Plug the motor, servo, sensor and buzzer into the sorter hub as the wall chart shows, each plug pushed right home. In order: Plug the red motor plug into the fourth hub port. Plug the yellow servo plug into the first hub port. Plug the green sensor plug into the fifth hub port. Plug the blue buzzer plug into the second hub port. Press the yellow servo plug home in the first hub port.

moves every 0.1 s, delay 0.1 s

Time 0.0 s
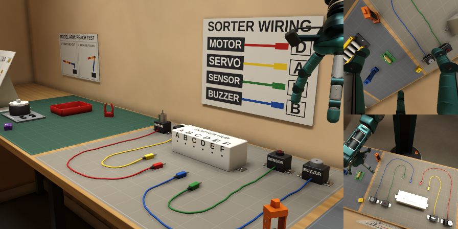C514 R573539404500600500545500590148t500416653i573542653m427542653e524464389

hold
R499501502501501500500t500506500i495497500m505497500
R499502506502502499500t500512500i490494500m510494500e500496502
R498505513504504498500i490494500m510494500e499498503
R496507521506507497500t500509500i491495500m509495500e498501506
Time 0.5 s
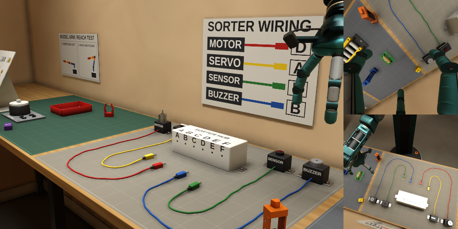C514 R572539406501600502546498589135t500424653i566538653m434538653e524463389

R494510528508510497500t500506500i491495500m509495500
R494511533509512497500t500505500i491495500m509495500
R494511534510513497500t500505500i491495500m509495500e492516505
R493511534509514497500t500507500i491495500m509495500e490518505
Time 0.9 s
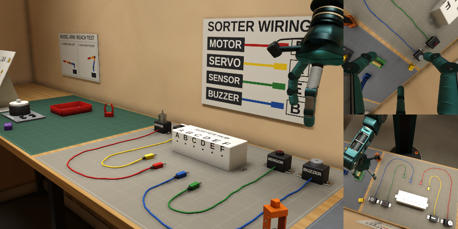C514 R570543418507599513559485579113t500433653i555532653m445532653e522465391

R493511534509514496500t500508500i490495500m510495500e489523505
R491511534509514496500t500508500i490494500m510494500
R488511534509514496500t500508500i490494500m510494500
R485511534509514496500t500508500i490494500m510494500
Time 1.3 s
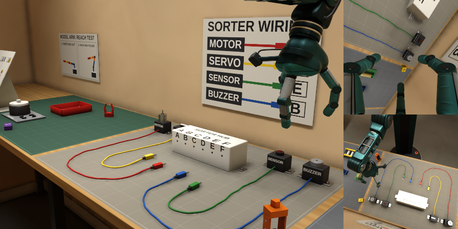C514 R567548433517596523573473563091t500442653i544526653m456526653e518475394

R481512533510513496500t500508500i490494500m510494500
R475512531510513496500t500508500i489494500m511494500
R469512526509513497500t500511500i489494500m511494500
R464511523509512497500t500512500i489494500m511494500
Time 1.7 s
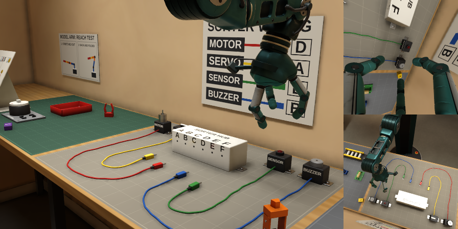C514 R557553448529591531582460540062t500453653i531518653m469518653e504494394

R460511519509511497500t500512500i489493500m511493500
R456510515509510497500t500513500i493496500m507496500
R453510511509510498500t500513499i494497499m506497499
R452509508509509498500t500513499i496498499m504498499
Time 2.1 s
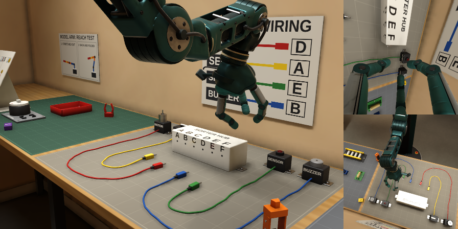C514 R538558455538585537586453521037t500469653i521512653m479512653e488510389

R451509505509510498500t500504499i493496498m507496498
R451508502509510499500t500510496i483490492m517490492
R451509500509511499500t500503500i500500501m500500501
R452509499509512499500t500507498i494497497m506497497
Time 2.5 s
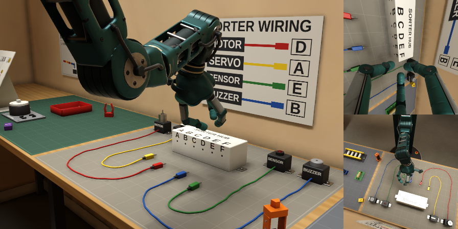C514 R520561457544580541586450504015t500478650i511506649m489506649e475519382

R453511499509512500500t500512495i489494493m511494493
R456511499510513500500t500499502i506503502m494503502
R461512500510514499500
R465512502510513499500
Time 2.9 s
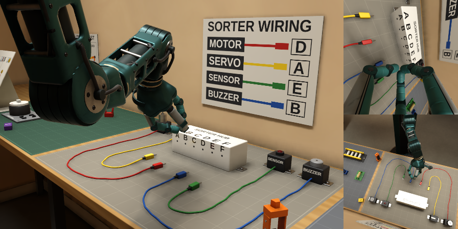C514 R501565456553574541584450481009t500484650i510506649m490506649e461527371

R467513504511512500500t500497501
R469513506512512500500
R471512507512510500500
R473510507512508500500
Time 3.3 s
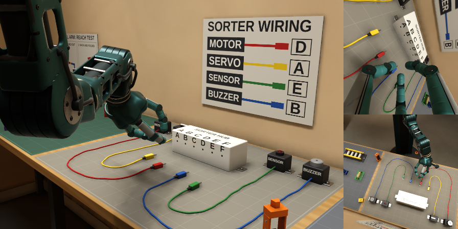C514 R488570458562567542578454458025t500479652i518510652m482510652e454529363

R478508506510505501500
R485505504507502501500
R492503502
R497501501501500500500
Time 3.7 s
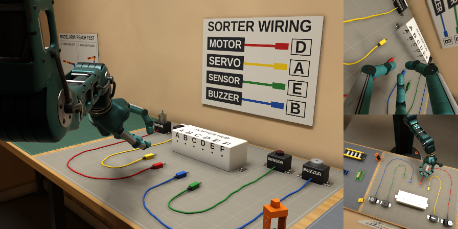C514 R480573461564562545575460447026t500479652i518510652m482511652e452529360

hold
hold
hold
R500503500
R500510500e500509500
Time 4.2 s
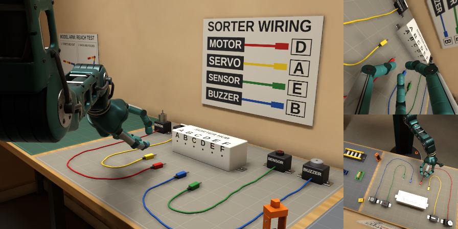C514 R479573461564561546575460447026t500479652i518510652m482511652e452530359

R500518500e500518500
R500523500e500523500
R500523500e500522500
R500520500e500521500
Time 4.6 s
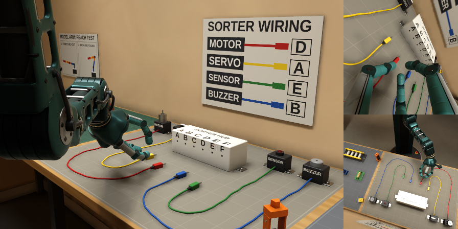C514 R479581461564562546575460447026t500479652i518511652m482511652e452535360

R500513500e500517500
hold
hold
hold
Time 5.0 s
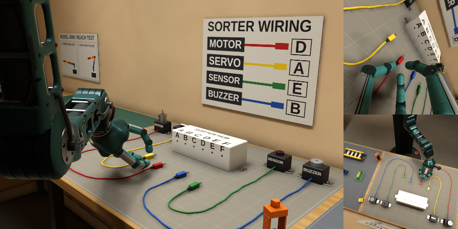C514 R479585461564561546575460447026t500479652i518511652m482511652e452542360

hold
hold
R505502503
R510505507
R515508511500501500500
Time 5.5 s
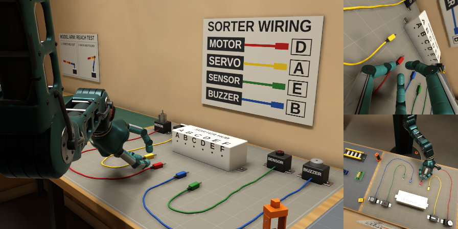C514 R480586461564562546575461447026t500479652i518511652m482511652e452542360

R518510513
R514511510
R508510506t500502500i498499500m502499500
R502507502t500505500i496498500m504498500
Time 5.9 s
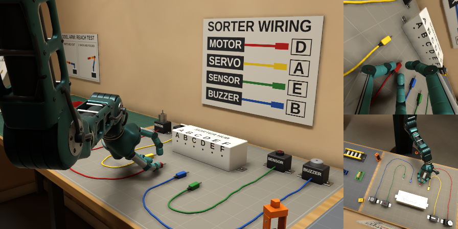C514 R486590466565561545575460447026t500479652i518511652m482511652e453541366

R500503500
R500502500t500505500i496498500m504498500
R500502500t500504500i496498500m504498500
Rt500502499i496498498m504498498
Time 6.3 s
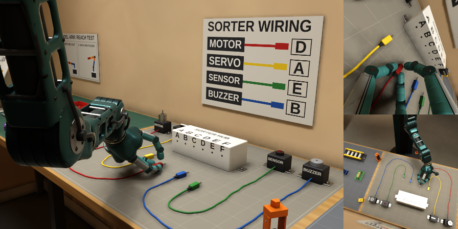C514 R487592467565561545575460447017t500484652i515508652m485509652e454541366

Rt500504497i494496496m507496496
hold
Rt500504499i497498499m505497498
Rt500505499i498499500m505497498
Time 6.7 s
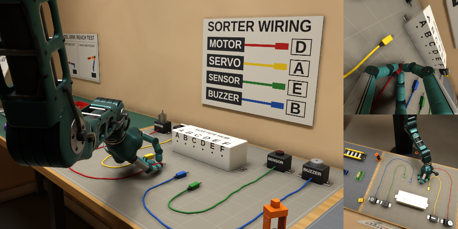C514 R487592467565562545575461447010t500485651i509505649m487507652e454541366

R502495500m506497498
R506489500
R515482498500498500500m507496497
R525479496500496500500
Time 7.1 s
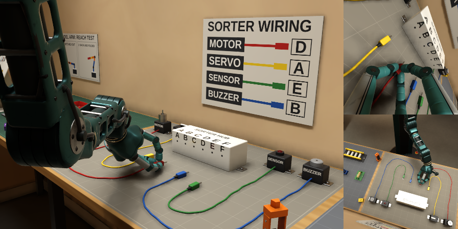C514 R489589466564562545575460447009t500486652i507504649m487508652e454541366

R536483494500494500500
R542491494500492500500
R539497502500494500500
R532500511500497500500
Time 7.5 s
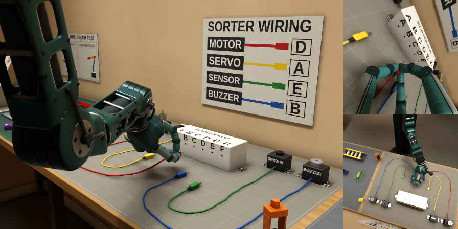C514 R501583464560562551579461453009t500486652i507504649m487507652e457541365

R522501514
R513502511
R505501505
hold
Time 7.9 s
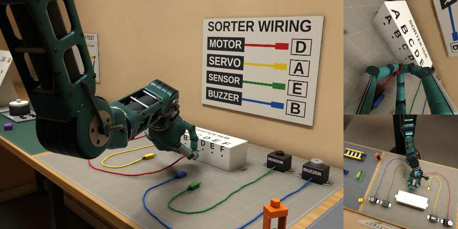C514 R512584469559562552581461456009t500486652i507504649m487507652e463539372

hold
hold
R500500502
R500500503
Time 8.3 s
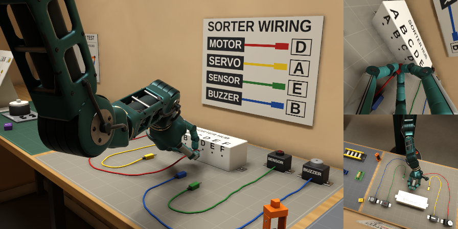C514 R512584469559562552581461456009t500486652i507504649m487507652e463539372

R501500504
R503500504
R505499504
R505500504
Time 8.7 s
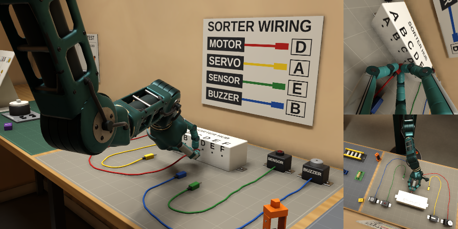C514 R512584471559562552580461456009t500486652i507504649m487507652e464538374

R503500503
hold
Rt500506497i498499499m507495496
Rt500508496i496498498m509494495
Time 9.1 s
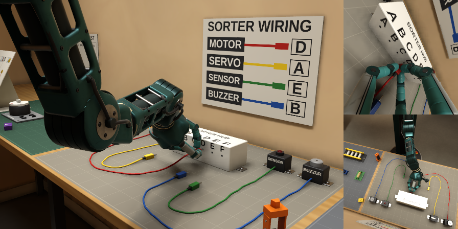C514 R514584472559562552581461456009t500486652i507504649m487507652e464538375

Rt500511495i493496496m513492493
R502500501t500518490i485492489m522487485
R503500502t500525484i479488481m531482475
R505501504t500525484i480488482m531481475
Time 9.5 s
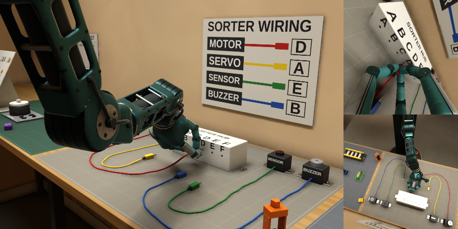C514 R514584472559562552581461456004t500487652i503502647m487507652e464537375

R507502507i481489484
R510502509i483490486
R510501509m530481475
R510501509
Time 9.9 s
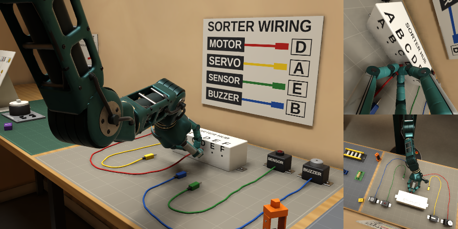C514 R515584473559562552581461456002t500487651i501501645m488507651e466537377

R510501509i484491488m530481475
hold
Ri483490486
hold
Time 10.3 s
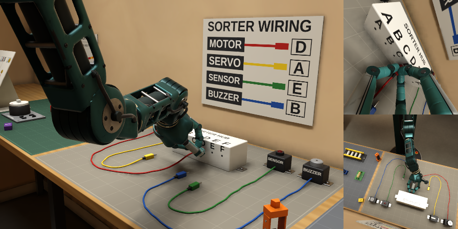C514 R516583474558562552581461456002t500487651i501500644m488507651e467536378

hold
R503502503t500521488i486492490m527484480
R500502500t500518490i489494493m524486484
R499502499t500516491i491495494m522488485
R498502498t500515492i493496495m520488487
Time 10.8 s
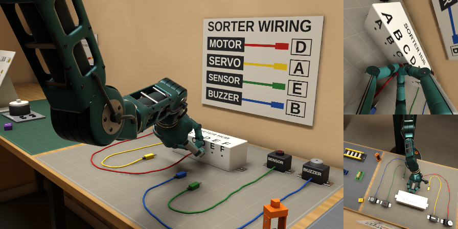C514 R516583474559562552581461456002t500487651i501501645m488507652e466536378

R498502498t500514493i494496496m519489488
Rt500513493m518490489
Ri495497497m517490489
Rt500512494m517490490
Rt500509496i496498498m513493493
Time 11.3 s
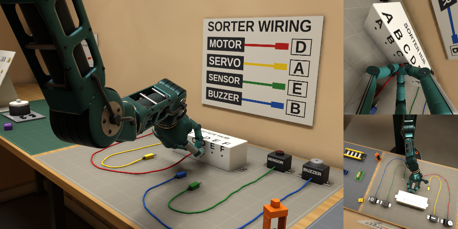C514 R516583473559561552580461455003t500487652i501501645m488507652e466537377

Rt500503499i499499500m505497498
Rt500499500i501500500m499500500
Ri501501500
Rt500499499i502501500m499501499
hold
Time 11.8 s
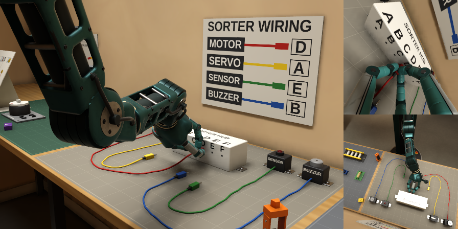C514 R516584473559561552580461455006t500485652i502501646m486508653e466537377

R499500499
R497496497
R494492494t500497500i502501500m498501500
R488488489t500494500i509505503m496502500
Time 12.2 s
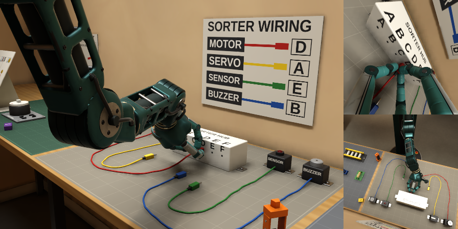C514 R515583473559562552581461456008t500484652i503502646m485509652e465537376

R480487485t500495501i511507505
R469490490500501500500i511506505
R460495498500502500500i508504504
R455501507500504500500i505503502
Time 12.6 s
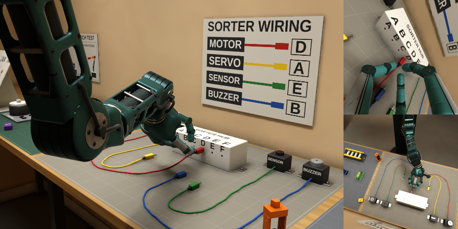C514 R504578468559562552580461455023t500479652i514508651m482511652e459540369

R453505513500504500500
R455507516500504500500
R458509515500503500500
R462511513
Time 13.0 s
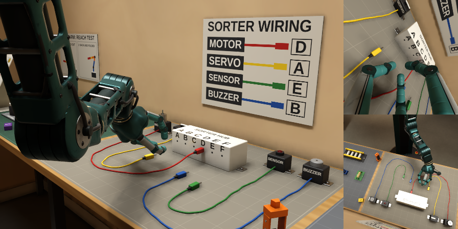C514 R487580472562562548578461451026t500479652i518510652m481511652e455540371

R468511511
R477509507
R486507504
R494503502
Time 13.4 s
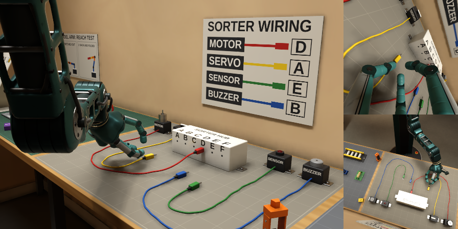C514 R474584477563562547577460450026t500479653i518510652m481511652e451539375

hold
R500500500
R500500500
R501501501
R505502504
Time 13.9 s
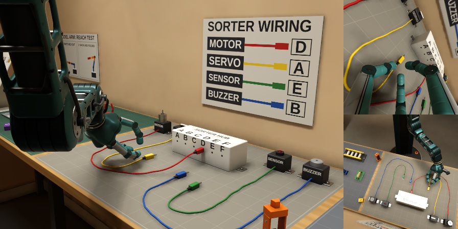C514 R472585477562562548577461450026t500479653i518510652m481511652e451538375

R511504508
R516507512
R518510514
R514511510
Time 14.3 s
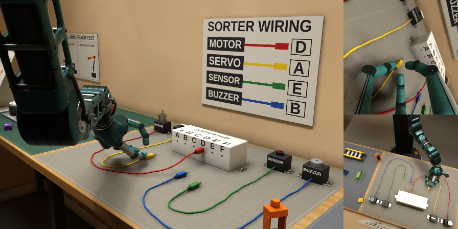C514 R477588481563562548577461450026t500479652i518510652m481511652e452537379

R508510506t500503500i498499500m502499500
R503507502t500505500i496498500m503498500
R500503501t500505500
R500502500t500505500i496498500m504498500
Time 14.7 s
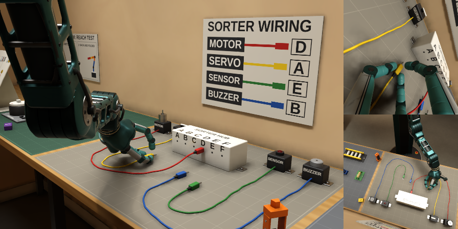C514 R480591484563562548577461450021t500482653i516509652m483510652e453536383

R500502500t500504500i496498500m504498500
hold
Rt500502499i499499499m501499499
Rt500505497i495497497m506497497
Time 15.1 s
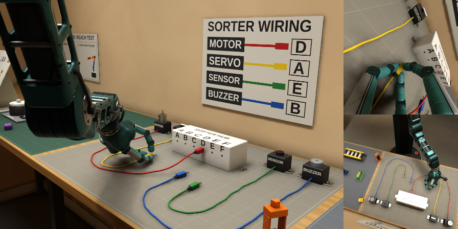C514 R480592484563562548577461450014t500486653i512507652m485508653e453536383

Rt500509495i491495494m510494494
Rt500506497i494497497m508496496
Rt500503499i501500500m504498498
R500497500i502501502m505497498
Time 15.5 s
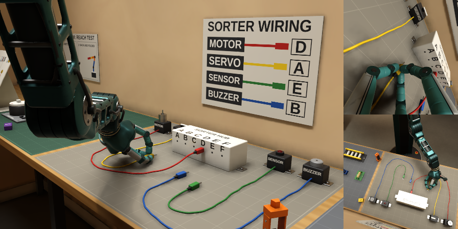C514 R480592484562562548577461450007t500487652i505503648m486508652e453536383

R502492500t500504498i502501501
R508485501501498500500
R517478501500496500500t500505498i499499500
R525479503500494501500
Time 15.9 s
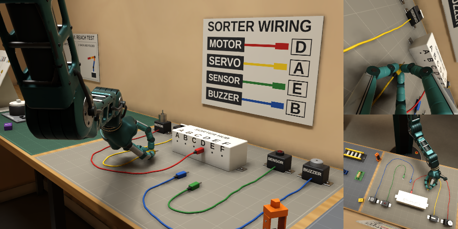C514 R483586484561562550579461452009t500487652i508504649m486508652e455536382

R530488508500493501500
R527496511500495500500m507496497
R518500511
R509501507
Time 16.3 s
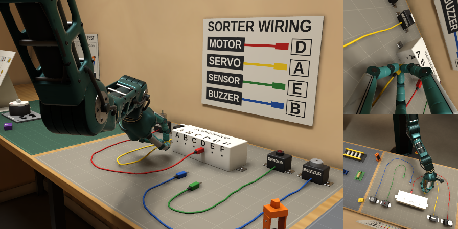C514 R494583488557562554582461458008t500487652i507504650m486508652e460534385

hold
R501500500
R500499500
hold
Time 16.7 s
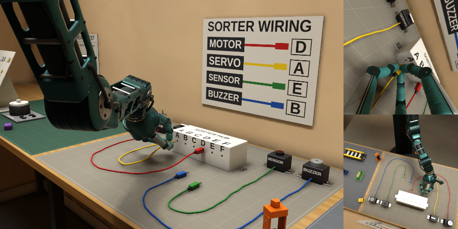C514 R495584488557562554582461458008t500487652i507504650m486508652e460534386

R500500501
R500501502
R501500503
R502500503
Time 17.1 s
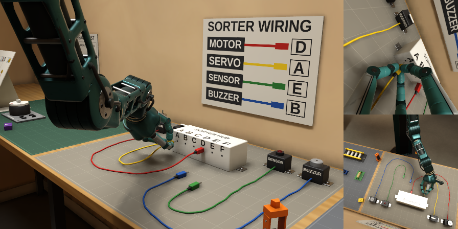C514 R495584489557562554582461458008t500487652i507504650m486508652e461533387

R504500503
R505500504
R504499504
hold
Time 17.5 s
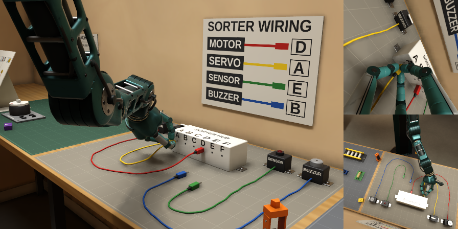C514 R496584490557562553582461458008t500487652i507504650m486508652e461532388

Rt500506497i498499499m508496496
R502500501t500507497i497498498m510495495
Rt500508496i496498497m511494494
R501500501t500509496i495497497m512493494
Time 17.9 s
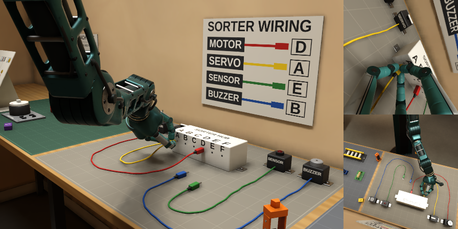C514 R496584490557562553582461458006t500487652i504502648m486508652e462532389

Rt500510495i495497497m514493493
R501500501t500516491i490494492m520489487
R502500502t500524485i481489483m529483477
R503501503t500525484i480488482m531483476
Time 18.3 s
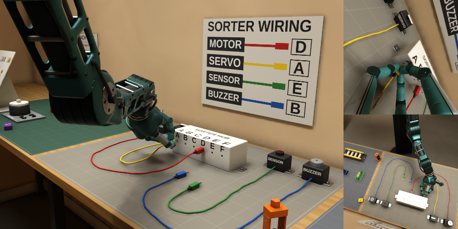C514 R497583491557562554582461458003t500488652i503501646m487507651e462532389

R506502505i481489484
R509502507i482490485
R510502509
R511501509i483490486
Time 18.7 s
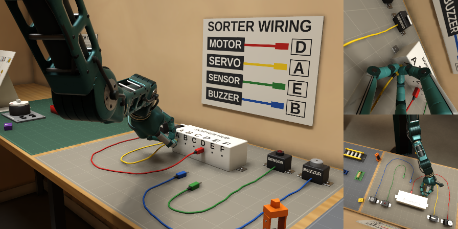C514 R498583492557562554582461458002t500488651i501501645m487507651e463531391

R511502509500500500500
R509502508t500525484i482490486
hold
hold
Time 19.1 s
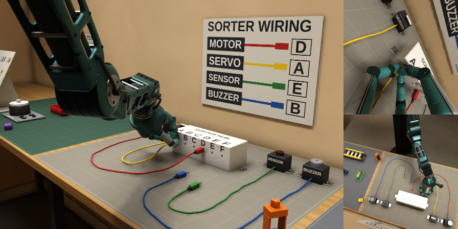C514 R499583493556563553582462458002t500488651i500500644m487507651e464529393

R503502503t500523486i485491488m528484479
R500502500t500520488i489493492m524486483
R499502499t500518490i491495494m522487486
R498502498t500516491i492496495m520489488
Rt500515492i494496496m518489489
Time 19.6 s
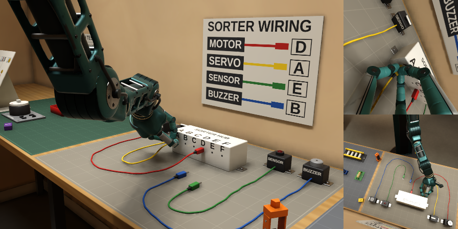C514 R499583493557562554582461458002t500488651i501500645m487507651e463530391

R499502498t500512494i497498498m515491491
Rt500513493i496498497
Ri495497497m516491490
Rt500510495i496498498m512493493
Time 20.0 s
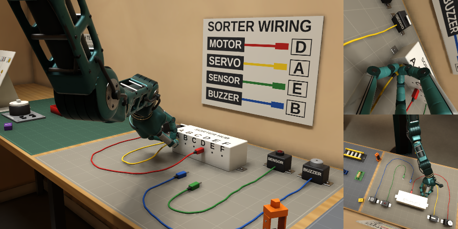C514 R499583492557562554582461458003t500487652i501501645m487508651e463531391

Rt500503498i499499499m504498498
Rt500499500i501500500m499500500
Rt500499500i501501500
Rt500498500i502501501m499501500
Rt500499500
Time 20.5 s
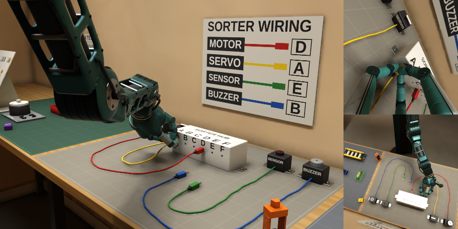C514 R498584492557562554582461458006t500486652i502501646m485508652e463531391

R499499499i501500500
R496496497
R492491493t500498500i502501500m499501500
R486486485t500495500i508505503m496502500
